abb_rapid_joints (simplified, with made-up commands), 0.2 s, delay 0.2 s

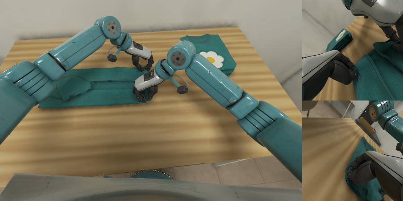R joints 55 12 -53 92 66 -79 -36, 448 36 816, 0 1 -100, -8 100 1, 0, tips 17 44 120, 24 57 124, 4 57 123. L joints 72 19 -61 64 83 -65 -45, 596 58 817, 1 -1 -100, -22 98 -1, 0, tips 17 -42 121, 20 -59 124, 4 -57 123. Torso joints 241. Base. Camera 161 3 1279, 51 2 -86, 5 -100 0
T_ROB_R: MoveAbsJ [55.1,12.2,-53.0,92.4,66.0,-79.1,-36.2], v10, fine, tool0;
T_ROB_R: g_MoveTo 0.0;
T_ROB_R: Set_thumb [17.3,43.8,120.4];
T_ROB_R: Set_index [23.6,56.7,123.6];
T_ROB_R: Set_middle [4.3,57.1,123.1];
T_ROB_L: MoveAbsJ [71.9,18.9,-61.3,63.8,83.2,-64.9,-45.4], v10, fine, tool0;
T_ROB_L: g_MoveTo 0.4;
T_ROB_L: Set_thumb [17.2,-42.5,120.9];
T_ROB_L: Set_index [20.5,-58.6,124.5];
T_ROB_L: Set_middle [4.4,-57.0,123.2];
Set_torso [241.3];
Set_base [0.0,0.0,0.0];

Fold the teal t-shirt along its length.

T_ROB_R: MoveAbsJ [55.3,11.1,-53.6,91.3,65.4,-78.9,-36.0], v30, fine, tool0;
T_ROB_R: Set_thumb [20.0,71.2,105.5];
T_ROB_R: Set_index [19.4,34.5,113.8];
T_ROB_R: Set_middle [4.7,46.4,119.1];
T_ROB_L: MoveAbsJ [71.4,19.9,-61.2,64.4,83.2,-65.3,-45.7], v40, fine, tool0;
T_ROB_L: g_MoveTo 0.0;
T_ROB_L: Set_thumb [20.2,-70.9,105.4];
T_ROB_L: Set_index [19.5,-33.1,112.6];
T_ROB_L: Set_middle [4.5,-47.4,119.3];
Set_base [0.1,-0.2,0.0];
